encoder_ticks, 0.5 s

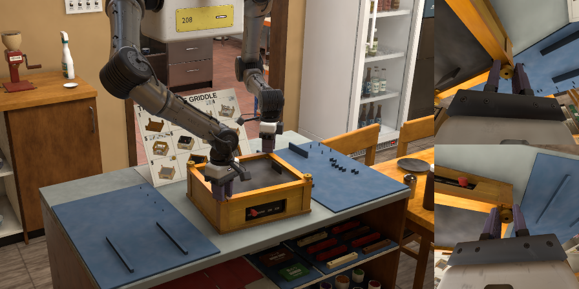R joints 66 26 -121 94 59 -53 -114, 403 -127 133, 0 1 -100, 31 -95 -1, 25. L joints -29 13 -17 122 2 -91 65, 192 191 134, 0 0 -100, -69 72 0, 25. Torso joints 653. Base. Camera 1552 -826 846, -79 47 -38, 51 86 0
2796,2345,673,3116,2722,1445,752,25,1716,2190,1854,3437,2074,1017,2783,25,653,0,0,2048

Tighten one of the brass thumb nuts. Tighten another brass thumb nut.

2716,2380,796,3117,2682,1365,1290,0,1797,2363,1692,3439,2163,1037,2445,0,652,0,0,2048
